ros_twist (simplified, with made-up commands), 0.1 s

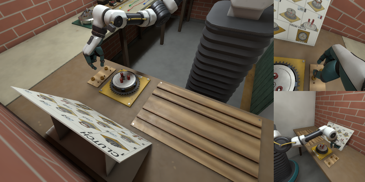R 567 -521 125, 5 14 -99, 91 -40 -1, 10, tips 15 29 125, 15 65 125, 6 43 74, -10 40 66, -22 39 59. Base. Camera 917 -60 558, -53 -37 -76, -51 86 -6

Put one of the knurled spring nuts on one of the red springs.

twist: {linear: {x: 0.032, y: -0.067, z: 0.000}, angular: {x: -0.34, y: 0.06, z: -0.23}}
gripper: {position: 0.011}
thumb: {thumb_x: 0.000, thumb_y: 0.000, thumb_z: 0.000}
index: {index_x: 0.000, index_y: 0.000, index_z: 0.000}
middle: {middle_x: 0.000, middle_y: 0.000, middle_z: 0.000}
ring: {ring_x: 0.000, ring_y: 0.000, ring_z: 0.000}
little: {little_x: 0.000, little_y: 0.000, little_z: 0.000}
cmd_vel: {linear: {x: 0.000, y: 0.000}, angular: {z: 0.00}}
